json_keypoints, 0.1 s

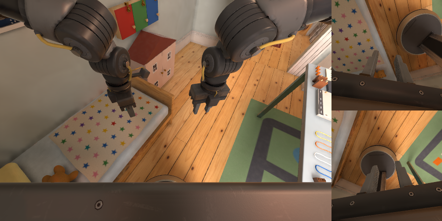R 399 -135 233, 0 0 -100, 19 -98 0, 36. L 400 136 232, 0 0 -100, -92 -38 0, 36. Base. Head 0 55. Camera 123 2 622, 57 0 -82, 0 -100 0
{"right": {"points": [399.0, -135.0, 353.1, 393.4, -107.2, 233.1, 404.1, -162.6, 233.1]}, "left": {"points": [399.3, 136.5, 352.3, 374.0, 125.3, 232.3, 425.3, 146.6, 232.3]}, "base": [0.0, 0.0, 0.000], "head": [-0.001, 0.960]}

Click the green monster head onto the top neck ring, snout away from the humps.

{"right": {"points": [398.5, -136.8, 353.0, 392.9, -108.8, 233.1, 403.6, -164.2, 232.9]}, "left": {"points": [399.3, 134.5, 352.6, 374.0, 123.6, 232.6, 425.3, 144.8, 232.7]}, "base": [50.2, -3.0, -0.129], "head": [-0.002, 0.960]}
